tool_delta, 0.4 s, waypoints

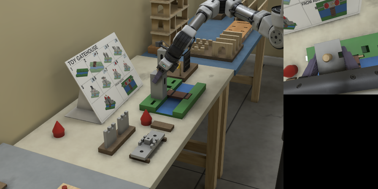R 48 715 1573, -46 86 23, 45 0 89, 50. Base. Camera 839, -2 45 89, 100 4 0

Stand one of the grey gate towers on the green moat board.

R500500500500499500522 B500500500
